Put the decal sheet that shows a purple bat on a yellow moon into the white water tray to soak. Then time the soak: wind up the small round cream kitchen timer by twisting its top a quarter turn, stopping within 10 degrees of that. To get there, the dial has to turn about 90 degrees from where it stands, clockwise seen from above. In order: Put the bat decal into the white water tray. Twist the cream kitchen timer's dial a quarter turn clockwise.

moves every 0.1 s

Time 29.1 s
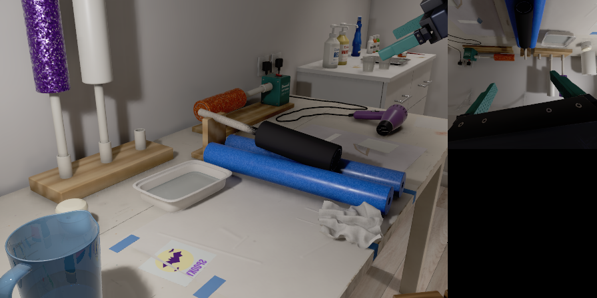C521 R580524465436552556449525418110e644405347

hold
R496503498502498498500
R489508494504495494496
R480514489508491488500
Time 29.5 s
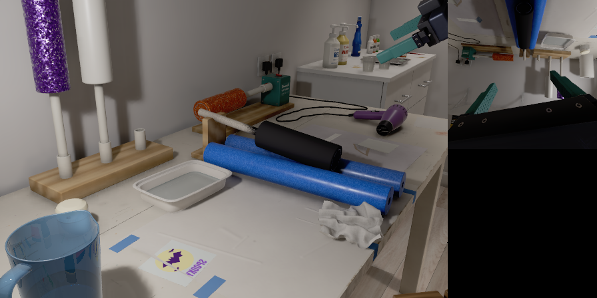C521 R579525465436553555451527417110e643405348

R473520484511487484494
R466525480514484480500
R462529478515481478497
R459530476516479477500
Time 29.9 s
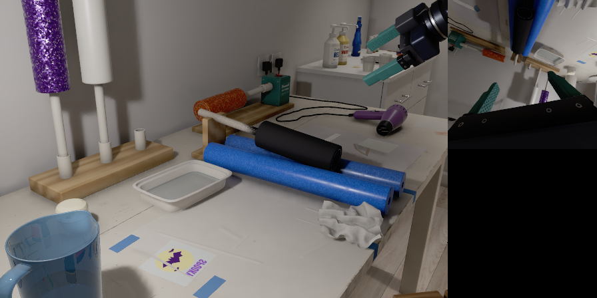C521 R567534458439559552477550417101e640406351

R459531475516477476500
R458532475516477477500
R458532475516476477495
R458532475515476477500
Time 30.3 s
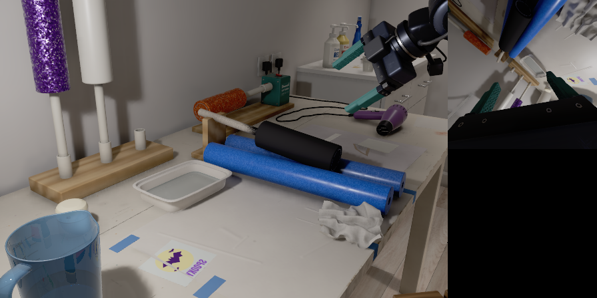C521 R553544450442566548514566426096e633407357

R458531475515475478497
R458531475514474478500
R458531475514473479500
R458532475514473479500
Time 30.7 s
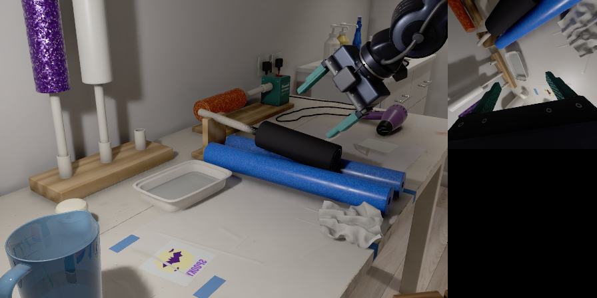C521 R539555442446573543551568447093e621410361

R457532475514473480495
R457531475513472480500
R458531476512472480500
R458531476512471481500e449517493
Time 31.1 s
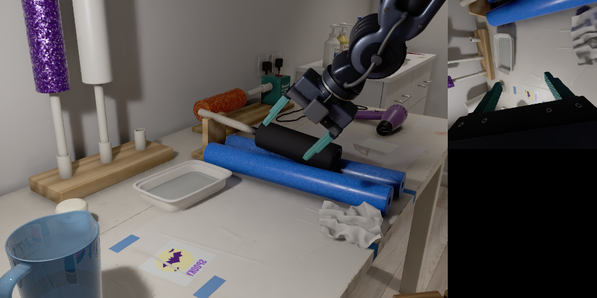C521 R525566434451579537578558478088e604415361

R458531475512471482495e447519489
R458531475511470482500e450520490
R458531476511470483500e456521497
R459531476510469483500e463521506
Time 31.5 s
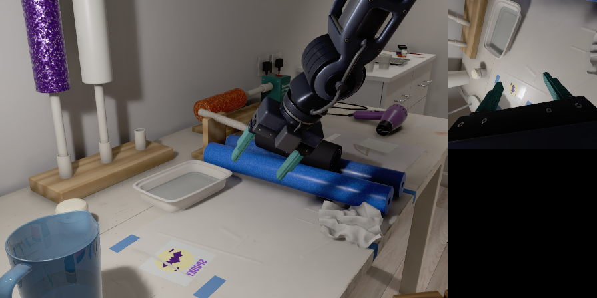C521 R511576426456584532590541514083e588421359

R458531476510469484495e469521515
R458531476509469485500
R458532476508468485497
R458532475508468485500e484525546
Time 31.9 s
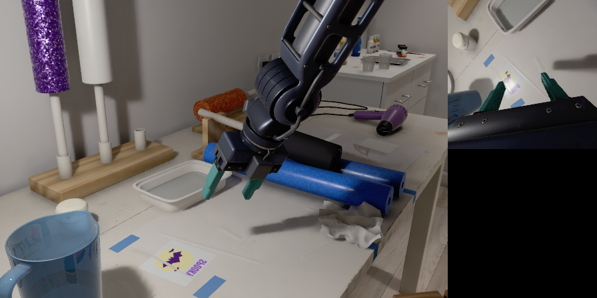C521 R496587418462589526584521550075e578429366

R458531476508467486500e486528553
R459529477507468488500e487531553
R463527479506470489497e487532550
R468523481504474491500e488530542
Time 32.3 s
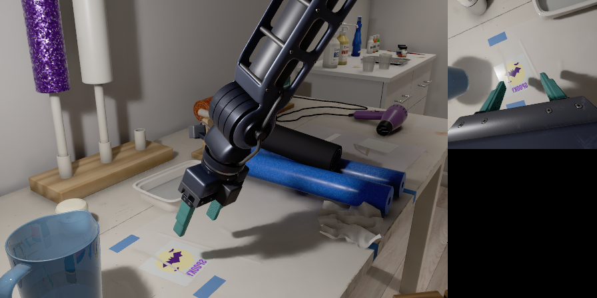C521 R483597411467592520562505578072e573438383

R473519484503479492500e489527533
R481513489502485495500e492519523
hold
hold
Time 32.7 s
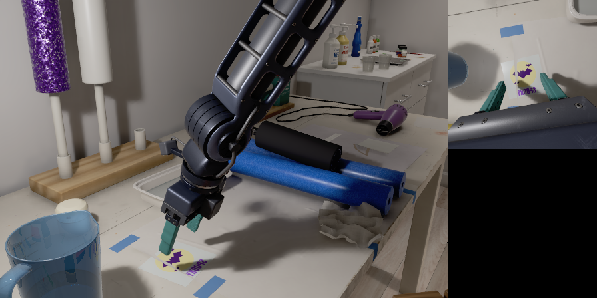C521 R477601407470594517549500587072e570446392

hold
hold
R498509501
R496517503500500501500
R494526504501499501500
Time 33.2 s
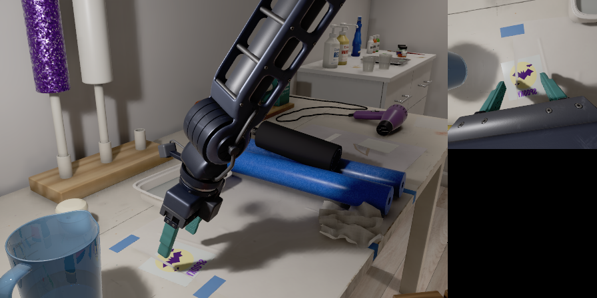C521 R476603408469594517549500587072e569447392

R494528503
R496525503
R498518501500500501496
R500510501
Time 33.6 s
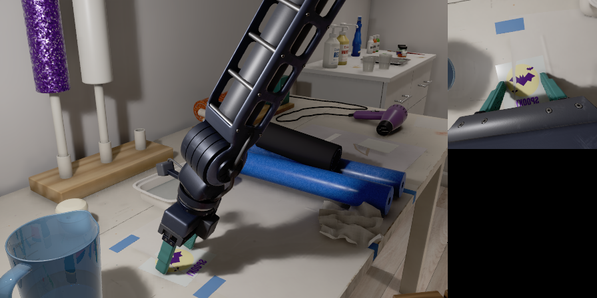C521 R475611409468593518548500588072e562452390

R500505500500500500491
R500505501500500499500
R500505500500500499490
R500505500499500499500
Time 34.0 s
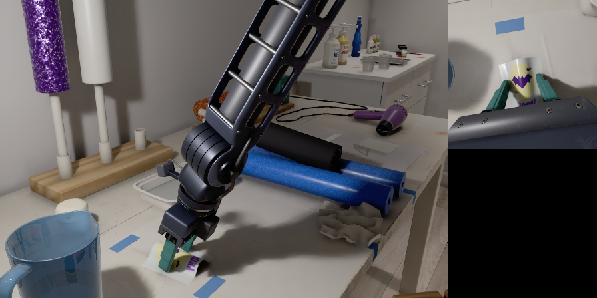C521 R475611409468593517548500588055e562452390

R500505500499500499490
R500505501499500498490
R500505500500500498490e497504502
R500505500500500499490
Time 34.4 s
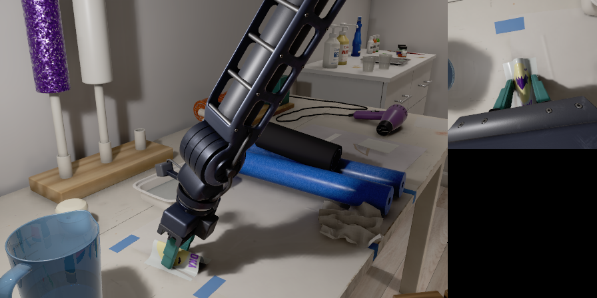C521 R475612409469594517548500588036e563453393

R500505500500500499490
R500505500499500499490
R501505501499500499490
R501505501499500499490
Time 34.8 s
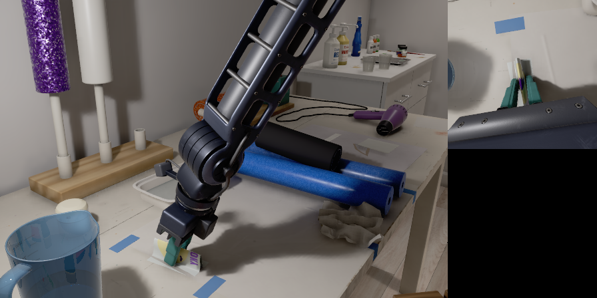C521 R475612409470594516548500588018e563453393

R500505500500500499491
R500505500500500499492
R501505500500500499495
hold
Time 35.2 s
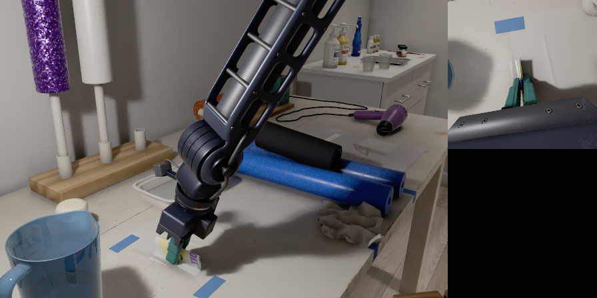C521 R475612409470594516548500588008e564454394

hold
hold
hold
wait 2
R501496500
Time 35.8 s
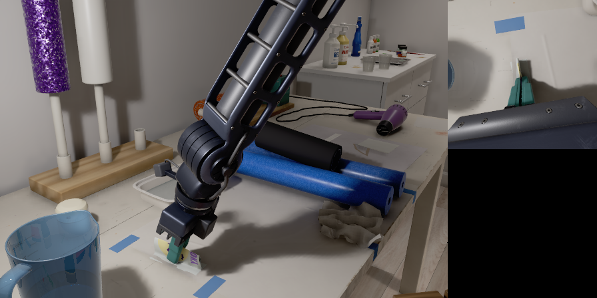C521 R475612409470594516548500588002e564454394

R501485501
R500468502
R500455504e531479509
R500451516500502500500
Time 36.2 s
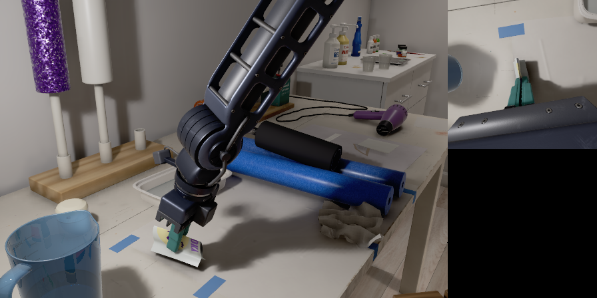C521 R475604409471594516548500588002e570450397

R499455529500503500500
R499469547500504501500
R498483558501504501500e520506528
R499496566501505501500e513513530
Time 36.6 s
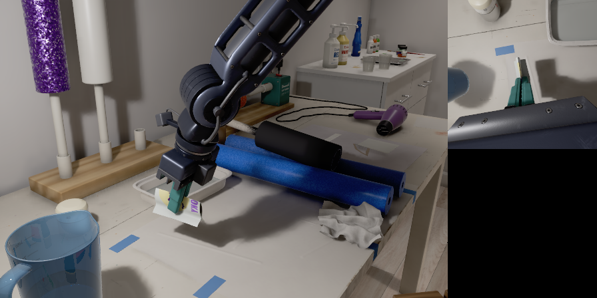C521 R475592422471594518551500586002e580447404

R498501569501505501500e510517530
R499503570501506502500
R499504570501506502500
R499504570501506502500e508523531
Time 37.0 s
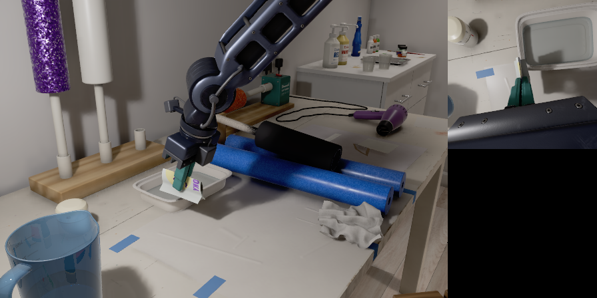C521 R474592445471593520557500583002e583454414

R498505569501505501500e507525530
R498504567501505501500e506525528
R499504563501505501500
R499503551501504501500
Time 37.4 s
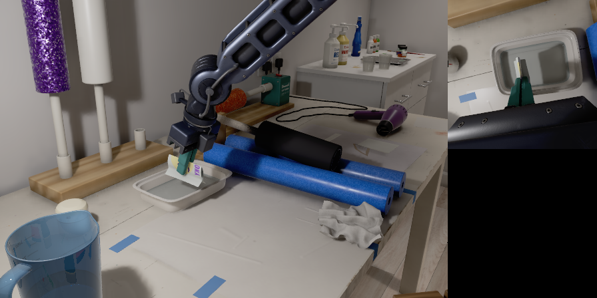C521 R474594468471593523561500579002e585463424

R499502538501503501500
R499501522501502501500
hold
hold
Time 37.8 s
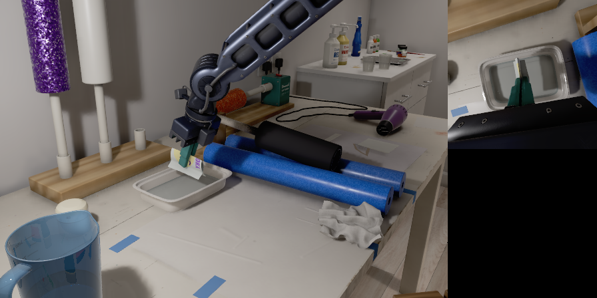C521 R474595478471592524564500577002e587467429

hold
hold
R500507500
R499514499
R498524499e489510500
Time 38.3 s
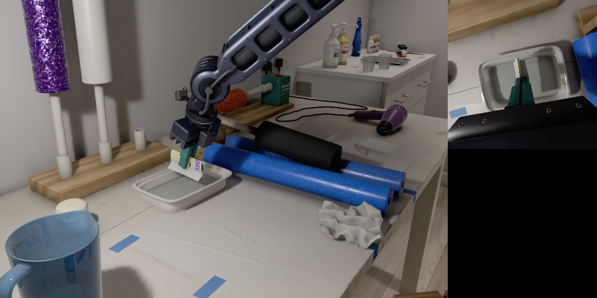C521 R474596478471592525564500577002e586468429

R498529498501500501500
R497532498
R497532498
R498526499
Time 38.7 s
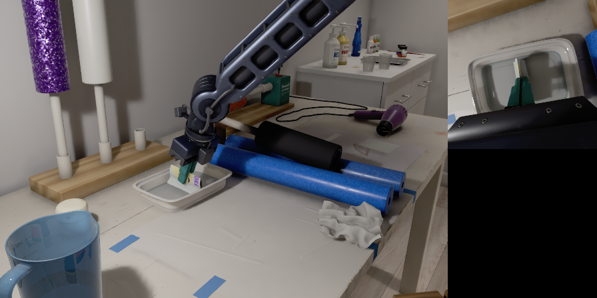C521 R473607477470592525564500577002e581472429

R499518500500500500513
R500510500
R500505500500500500527
hold
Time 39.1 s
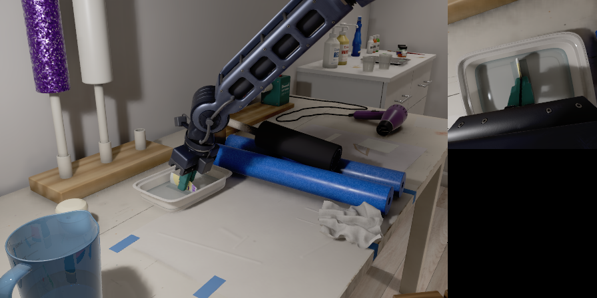C521 R473611477470592525564500577002e580475430

R500502500499500499540
R499502499499500499523
R499502499499500499517
hold
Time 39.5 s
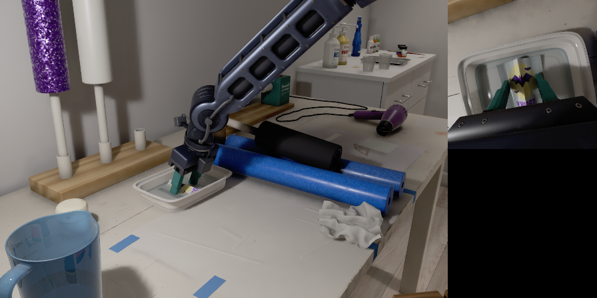C521 R472611477470592524564500577057e580476430

hold
hold
R501492500
R501481500e506490497
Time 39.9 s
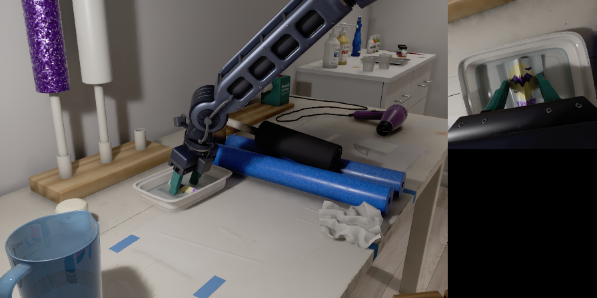C521 R472611477471592524564500577057e580476430

R500464501e512481495
R498451499499500499503e515476493
R491446493498500498500
R482448484497500497509
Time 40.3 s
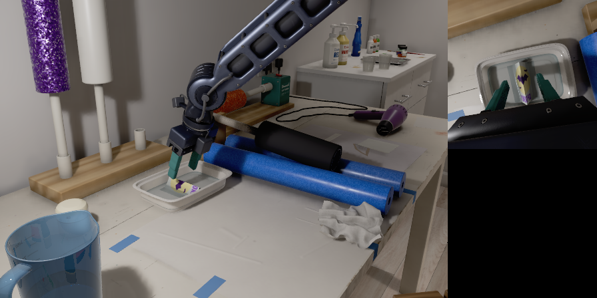C521 R472597477472593524564500577058e584469428

R468464473496500495500
R458480464495500493512
R450495458493500491500e460524488
R448501457493500491506e454530486
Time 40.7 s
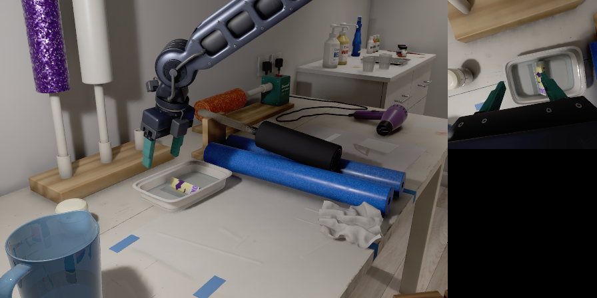C521 R462588468477595519564500577073e578471425

R447504456493500491500e452534484
R448505455493500491506e451538482
R448505455493500491500e450541479
R448506456493500491505e450548478
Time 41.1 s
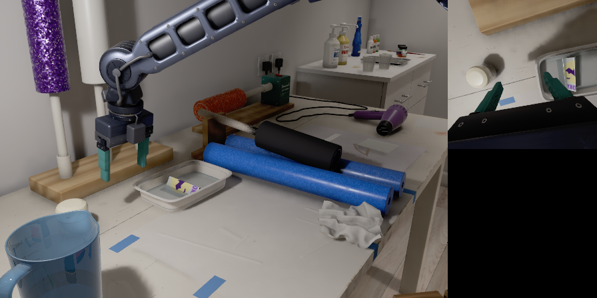C521 R442589452488599510564500577085e561483420

R449505457493500492500
R452505460493500492500
R461504467495500494500
R472503476496500495500
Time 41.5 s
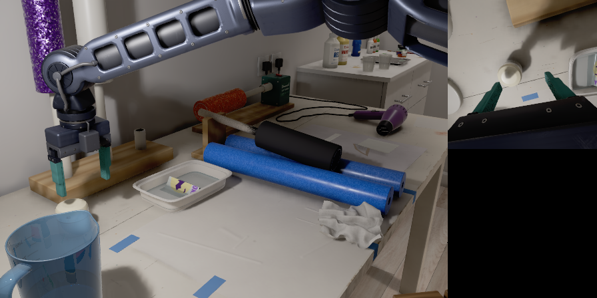C521 R426591438498600502564500577090e545500411

R484502486
R493501494499500499503e493512496
hold
hold
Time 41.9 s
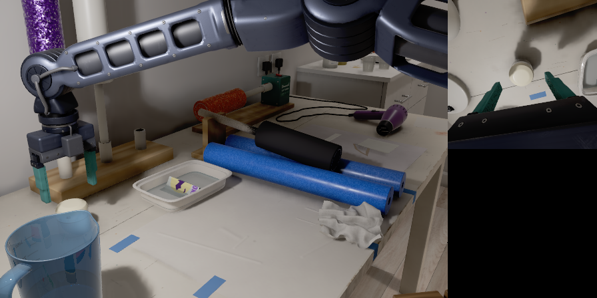C521 R422591435500600500564500577090e541506408

hold
hold
hold
hold
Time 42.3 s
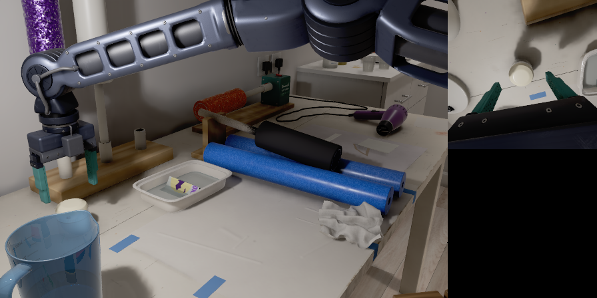C521 R422591435500600500564500577093e541506408

R499506498
R498512497500500500493
R498519497
R499521498500500500489
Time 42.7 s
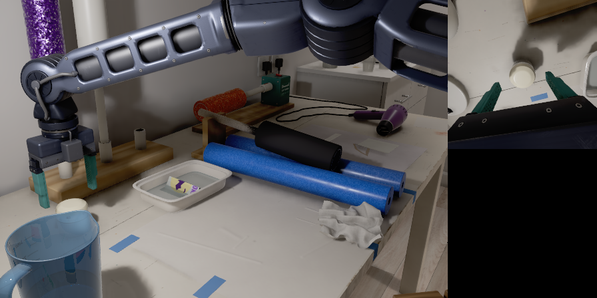C521 R421594434500600500564500577093e540507408

R500521500
R500519500
R500512500
R500506500
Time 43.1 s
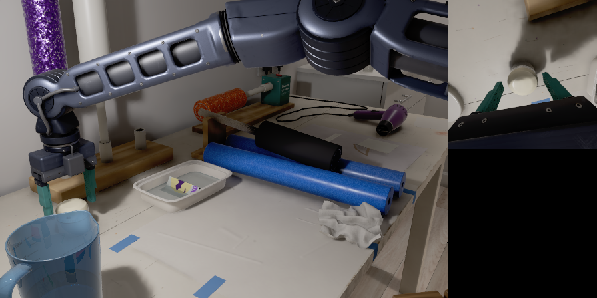C521 R421601434500600500564500577082e540511409

hold
R500501500500500500460
R500500500500500500460
R500500500500500500460
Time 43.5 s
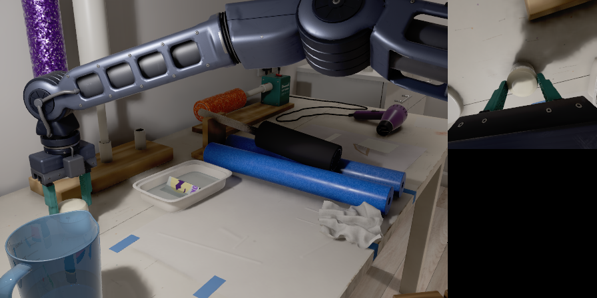C521 R421601434500600500564500577061e540511409

R500500500500500500490
R500501500500500500490
R500505500500500500490
R500510500500501500500
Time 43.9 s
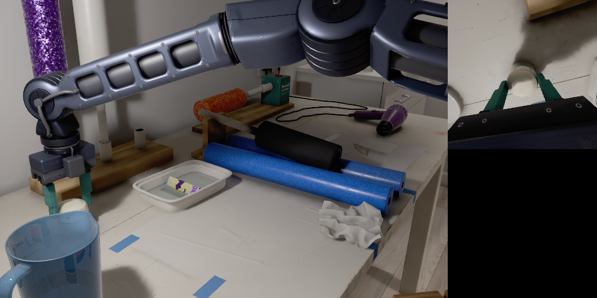C521 R421601434500600500564500577061e540511409

R500511500500507500500
R500511500500515500500
R500511500500526500500
R500511500500534500500
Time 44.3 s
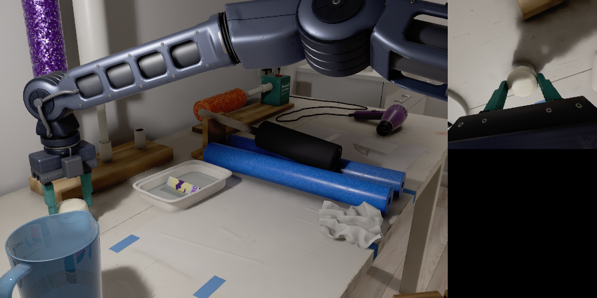C521 R421601434500600500574500567061e539511408

R500511500500542500500e496499493
R500511500500547500500e495498492
R500511499500549500500e498502497
R500511499500550500500e499504500
